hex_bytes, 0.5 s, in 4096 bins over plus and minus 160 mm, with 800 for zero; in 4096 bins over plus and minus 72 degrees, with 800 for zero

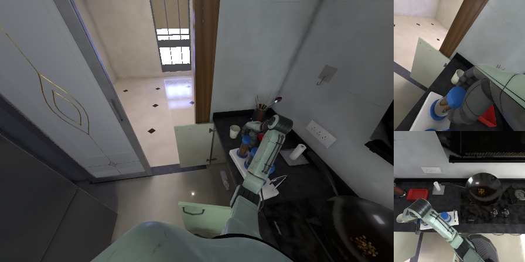R 306 583 533, -1 100 2, -12 -2 99, 65, tips 20 13 149, 31 97 150, 8 97 150, -13 50 73. Base. Camera 766, 0 69 72, 100 0 0

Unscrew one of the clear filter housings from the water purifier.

8048017FD7CB7C5D2A7058008008008008008008008008008017F183C800800800
